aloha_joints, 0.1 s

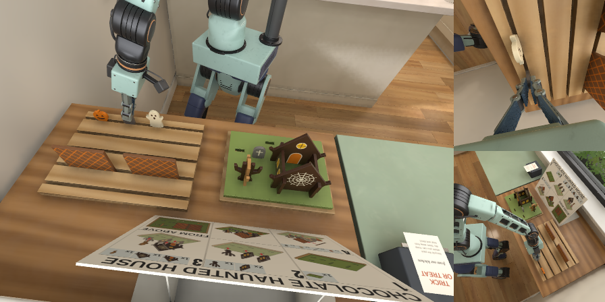R joints -5 20 -8 122 -26 34 87, 457 -103 44, 11 -30 -95, 93 36 0, 7. Torso joints 328. Camera 772 340 545, -54 -21 -81, -45 89 7
[-0.079, 0.342, -0.148, 2.132, -0.454, 0.586, 1.519, 0.05, 0.328]

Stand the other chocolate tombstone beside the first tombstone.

[-0.074, 0.305, -0.141, 2.124, -0.438, 0.627, 1.494, 0.00, 0.328]
